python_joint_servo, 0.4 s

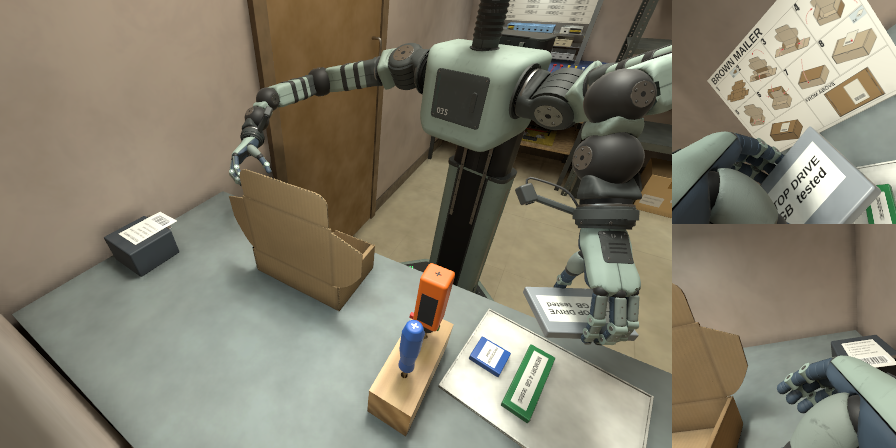R joints 57 66 123 84 33 -21 -45, 588 -269 966, 6 86 -50, 100 -7 0, 60, tips 12 3 105, 18 75 106, 4 75 105, -11 76 102. L joints 150 55 27 104 68 10 -9, 498 448 1017, 1 0 -100, -71 -71 -1, 73, tips 13 5 105, 17 -81 105, 3 -81 105, -10 -82 102. Torso joints 721. Base. Camera 927 461 1391, -51 -61 -61, -76 65 -2
right.servo_j([0.988, 1.147, 2.145, 1.469, 0.569, -0.364, -0.788])
right.gripper.move(0.060)
right.move_thumb(0.012, 0.003, 0.105)
right.move_index(0.018, 0.075, 0.106)
right.move_middle(0.004, 0.075, 0.105)
right.move_ring(-0.011, 0.076, 0.102)
left.servo_j([2.613, 0.951, 0.476, 1.812, 1.182, 0.173, -0.150])
left.gripper.move(0.073)
left.move_thumb(0.013, 0.005, 0.105)
left.move_index(0.017, -0.081, 0.105)
left.move_middle(0.003, -0.081, 0.105)
left.move_ring(-0.010, -0.082, 0.102)
torso.move(0.721)
base.move(0.000, 0.000, 0.000)

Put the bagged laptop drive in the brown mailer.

right.servo_j([0.988, 1.144, 2.144, 1.466, 0.569, -0.363, -0.789])
right.move_middle(0.004, 0.076, 0.105)
right.move_ring(-0.010, 0.076, 0.102)
left.servo_j([2.789, 1.081, 0.645, 1.937, 1.156, -0.038, -0.701])
left.gripper.move(0.059)
left.move_thumb(0.013, -0.016, 0.106)
left.move_index(0.017, -0.068, 0.106)
left.move_middle(0.003, -0.075, 0.105)
left.move_ring(-0.010, -0.079, 0.102)
